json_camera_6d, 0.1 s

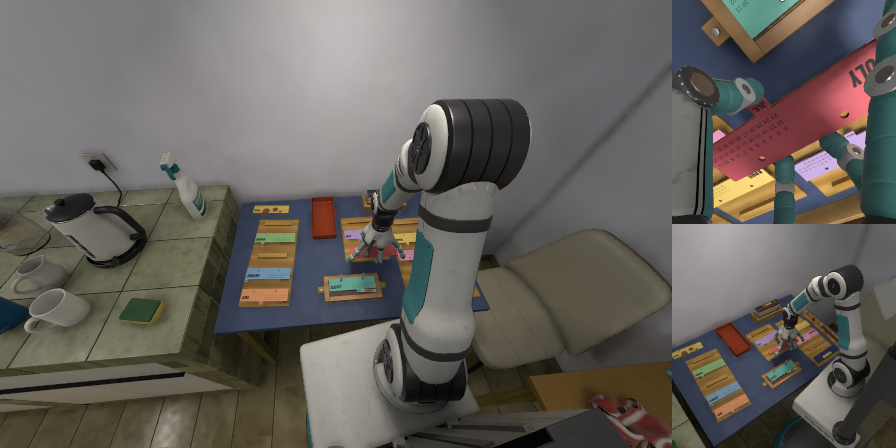R 143 99 877, 0 63 78, -8 -77 63, 62, tips 0 -38 147, 99 -32 141, 23 32 146, -22 32 146, -95 -31 142. Base. Camera 844, 0 -64 -77
{"arm": {"position": [0.143, 0.099, 0.877], "rotation": [-0.996, 0.069, -0.050, -0.085, -0.774, 0.627], "gripper": 0.062, "thumb": [0.000, -0.038, 0.147], "index": [0.099, -0.032, 0.141], "middle": [0.023, 0.032, 0.146], "ring": [-0.022, 0.032, 0.146], "little": [-0.095, -0.031, 0.142]}, "base": [0.000, 0.000, 0.000]}

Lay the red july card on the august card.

{"arm": {"position": [0.107, 0.132, 0.851], "rotation": [-0.996, 0.066, -0.055, -0.086, -0.771, 0.631], "gripper": 0.046, "thumb": [0.000, -0.032, 0.145], "index": [0.103, -0.034, 0.137], "middle": [0.020, 0.028, 0.145], "ring": [-0.021, 0.027, 0.145], "little": [-0.096, -0.031, 0.141]}, "base": [0.000, 0.000, 0.000]}
